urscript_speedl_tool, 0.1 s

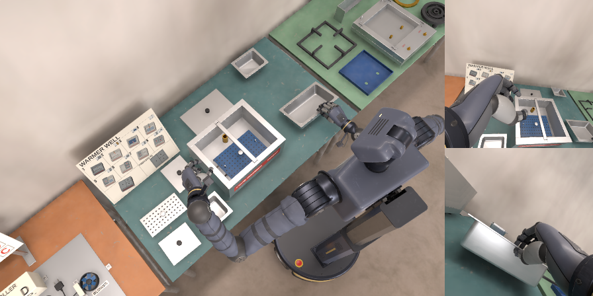R 414 1648 873, -53 62 58, -42 -78 46, 2, tips 16 47 122, 21 64 125, 4 64 125, -12 64 121, -28 63 109. L -123 1205 434, 43 64 64, 83 0 -56, 19, tips 15 -23 124, 15 -71 126, 7 -44 74, -10 -40 66, -21 -39 60. Base. Camera 1737, -5 92 38, 100 5 0

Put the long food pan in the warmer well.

speedl(in_tool([0.100, 0.184, -0.091, 0.02, 0.32, -0.26]), a=5) # right
rq_move(255) # right
set_thumb([0.001, 0.024, -0.012]) # right
set_index([0.002, -0.009, -0.003]) # right
set_middle([-0.001, -0.010, -0.003]) # right
set_ring([0.000, 0.000, 0.000]) # right
set_little([0.000, 0.000, 0.000]) # right
speedl(in_tool([0.000, 0.000, 0.000, 0.00, 0.00, 0.00]), a=5) # left
rq_move(204) # left
set_thumb([0.000, 0.000, 0.000]) # left
set_index([0.000, 0.000, 0.000]) # left
set_middle([0.000, 0.000, 0.000]) # left
set_ring([0.000, 0.000, 0.000]) # left
set_little([0.000, 0.000, 0.000]) # left
set_base([0.000, 0.000, 0.00])
